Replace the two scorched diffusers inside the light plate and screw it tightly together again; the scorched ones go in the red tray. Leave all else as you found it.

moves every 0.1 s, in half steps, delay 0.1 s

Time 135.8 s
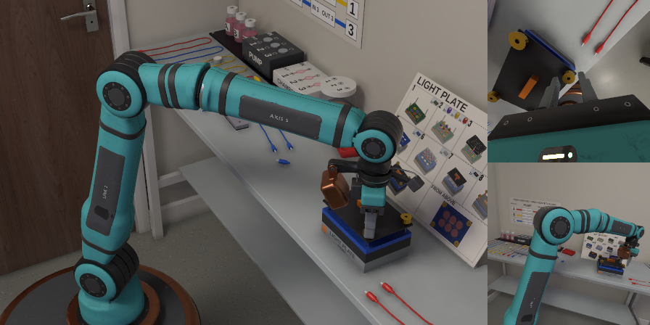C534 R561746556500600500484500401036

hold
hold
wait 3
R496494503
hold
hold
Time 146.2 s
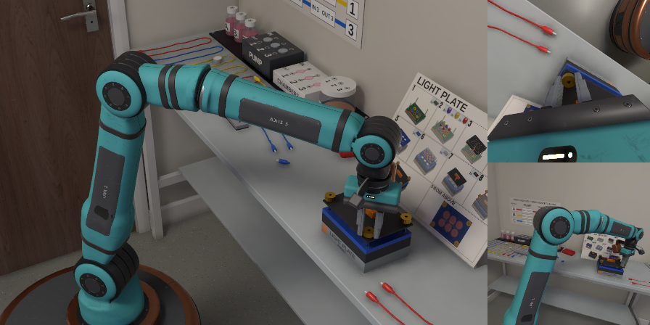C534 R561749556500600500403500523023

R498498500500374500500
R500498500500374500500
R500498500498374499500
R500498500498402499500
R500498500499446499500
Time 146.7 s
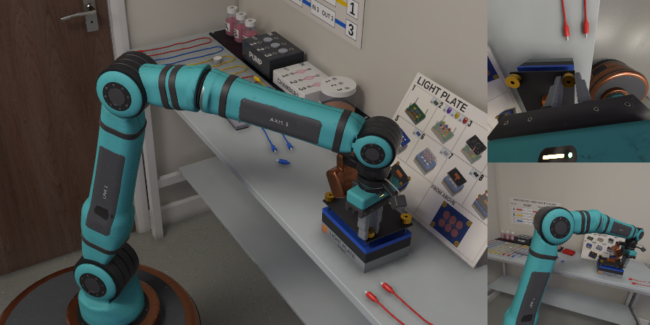C534 R561749556500600501430500429023

hold
hold
hold
R501498502500516500510
R501498502500536500500
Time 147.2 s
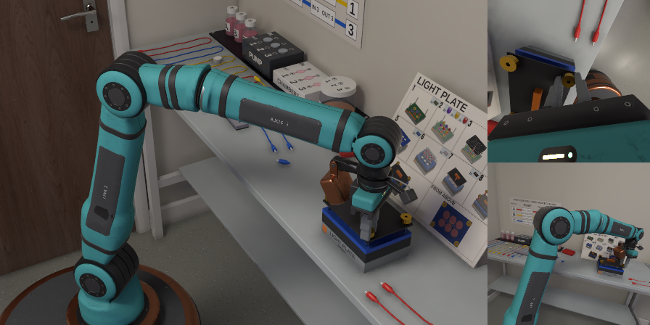C534 R561749556500600500448500414023

R498498501500570500500
R496496501499600498500
R496496501499620499500
R497496500500626500500
R497496501500626500500
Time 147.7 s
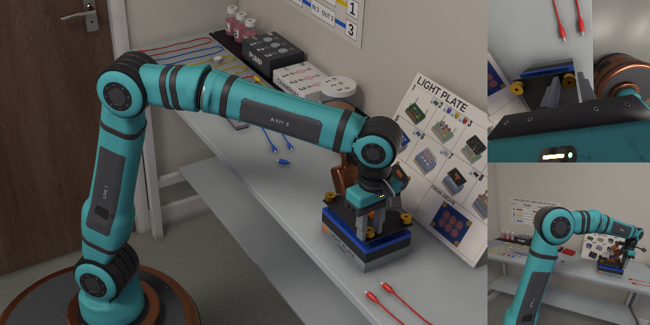C534 R561749556500600500410500457033

R498498501500626500500
R498498502500626500500
R498498500500626500500
R498496501499626498500
R497496502499626498500
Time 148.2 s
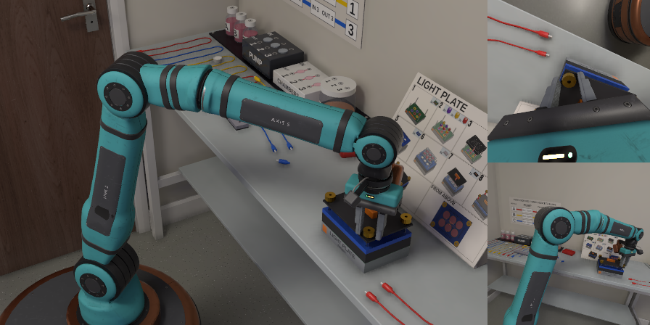C534 R562749556499600500416499555033

R496496501499626499500
R497496501500626500500
R497498501500626500500
R498498502500626500500
R496498502500626500500
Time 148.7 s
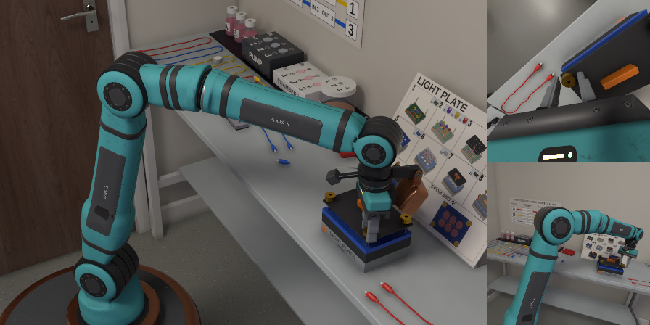C534 R562749556500600500503500600033

R498496500500626500500
R498496501498626501500
R498496501497626500500
R497496503499626499500
R497496501500626500500
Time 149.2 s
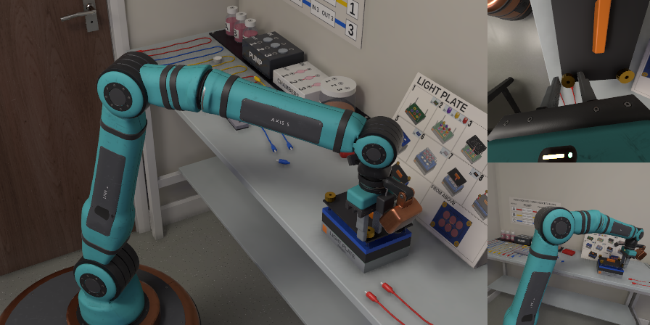C534 R562749556500600500587500550033

R497496501500626500500
R498498500500626500500
R498498502500626500500
R498498501500624500500
R498498501500590500500
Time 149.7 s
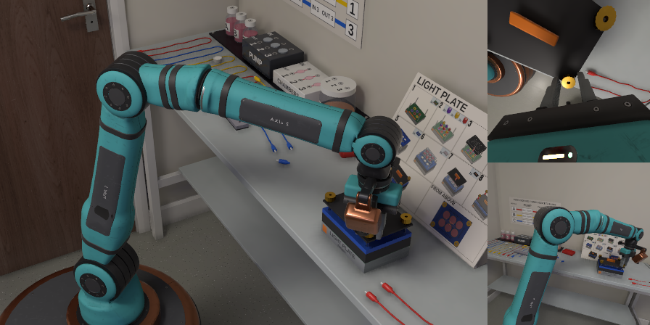C534 R561749556500600500588500453033

R497496500500546500500
hold
R497496500
hold
R498498503500498500467
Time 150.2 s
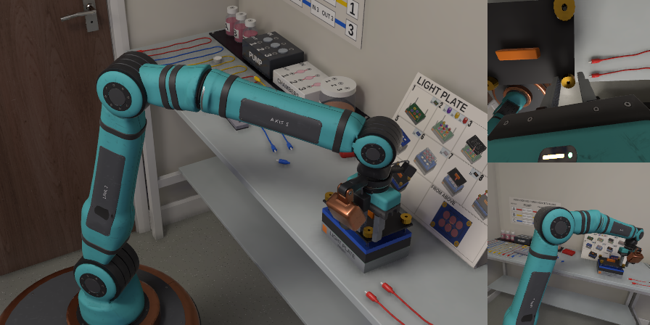C534 R561749556500600500562500422033

R498498503500488500500
R497496500500474500500
R497496500500440500500
R497496500500406500500
R499496501500382500500
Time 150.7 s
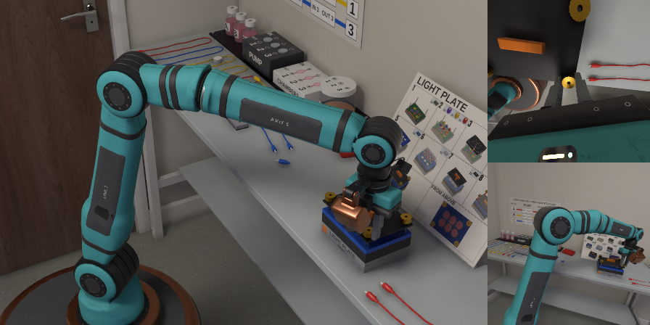C534 R561749556500600500580500439023

R498496501500374500500
R498496501500374500500
R498496500500374500500
R500496500500374500500
R500496500500374500500
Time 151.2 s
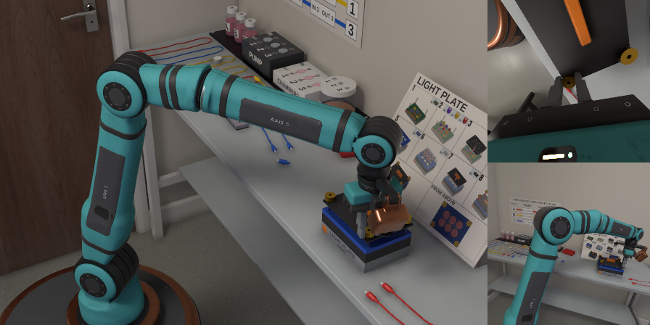C534 R561749556499600500594500535023

R500496500501374498500
R500496500500374497500
R500496500500374497500
R501496502501374497500
R501496502499372498500
